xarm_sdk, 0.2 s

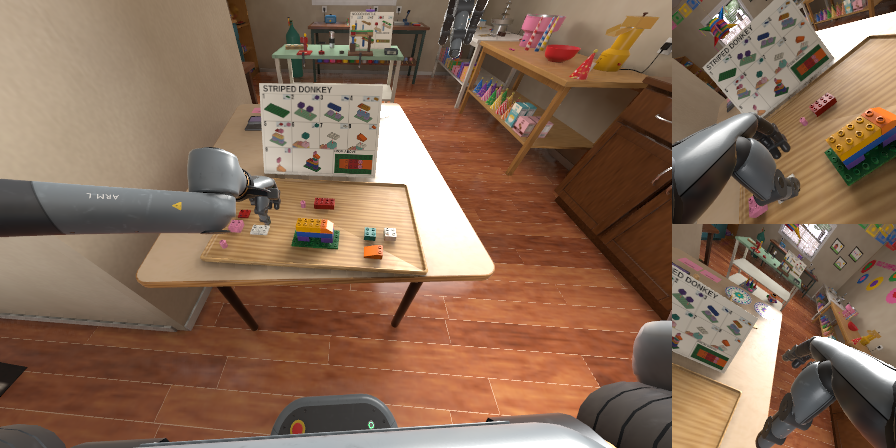R 644 -242 1152, 0 0 -100, 95 -30 0, 96, tips 17 -13 122, 29 106 123, 6 107 125, -18 107 121. L 555 147 823, 3 -1 -100, -99 13 -3, 38, tips 17 -19 123, 26 -74 124, 6 -74 124, -13 -40 67. Base. Camera 130 -4 1224, 68 -3 -73, -5 -100 0
right.set_servo_cartesian([644.3, -242.0, 1152.0, -179.9, -0.1, 72.3])
right.set_gripper_position(850)
right.move_thumb(16.8, -12.7, 121.9)
right.move_index(29.1, 106.0, 123.5)
right.move_middle(5.6, 107.0, 124.6)
right.move_ring(-18.0, 106.8, 121.1)
left.set_servo_cartesian([555.0, 146.6, 823.1, -178.4, -0.6, -97.6])
left.set_gripper_position(338)
left.move_thumb(16.9, -19.2, 123.1)
left.move_index(26.0, -73.8, 124.3)
left.move_middle(5.6, -74.0, 123.9)
left.move_ring(-13.1, -40.3, 66.8)
base.move(0.0, 0.0, 0.0)

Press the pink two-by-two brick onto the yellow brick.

right.set_servo_cartesian([644.2, -241.9, 1151.9, -179.9, 0.0, 72.3])
left.set_servo_cartesian([565.8, 194.7, 816.1, -178.8, -0.4, -97.0])
left.set_gripper_position(337)
left.move_thumb(17.0, -19.3, 123.1)
left.move_index(25.7, -74.2, 124.3)
left.move_middle(5.6, -74.4, 123.8)
left.move_ring(-13.2, -40.3, 66.9)
base.move(-0.2, 0.0, 0.0)
